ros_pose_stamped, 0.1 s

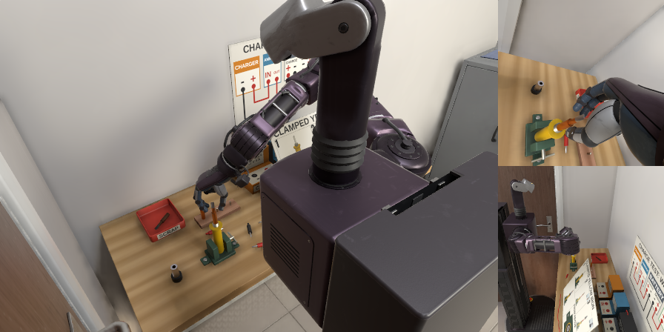R 363 62 173, 0 0 -100, 61 80 0, 23, tips 13 21 105, 20 57 105, 5 57 105, -8 35 50, -18 34 45. Base. Camera -189 265 697, 71 -40 -58, -52 -85 -6
pose: {position: {x: 0.3630, y: 0.0618, z: 0.1728}, orientation: {x: -0.319, y: -0.948, z: 0.002, w: 0.001}}
gripper: {position: 0.0229}
thumb: {thumb_x: 0.0126, thumb_y: 0.0214, thumb_z: 0.1046}
index: {index_x: 0.0204, index_y: 0.0569, index_z: 0.1048}
middle: {middle_x: 0.0053, middle_y: 0.0569, middle_z: 0.1049}
ring: {ring_x: -0.0084, ring_y: 0.0351, ring_z: 0.0495}
little: {little_x: -0.0184, little_y: 0.0342, little_z: 0.0451}
base: {forward: 0.0000, left: 0.0000, turn_left: 0.000}

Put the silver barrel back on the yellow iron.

pose: {position: {x: 0.3629, y: 0.0670, z: 0.2077}, orientation: {x: -0.244, y: -0.970, z: 0.001, w: 0.002}}
gripper: {position: 0.0402}
thumb: {thumb_x: 0.0126, thumb_y: 0.0134, thumb_z: 0.1046}
index: {index_x: 0.0203, index_y: 0.0655, index_z: 0.1059}
middle: {middle_x: 0.0052, middle_y: 0.0666, middle_z: 0.1046}
ring: {ring_x: -0.0084, ring_y: 0.0351, ring_z: 0.0515}
little: {little_x: -0.0183, little_y: 0.0342, little_z: 0.0474}
base: {forward: 0.0001, left: 0.0001, turn_left: 0.000}
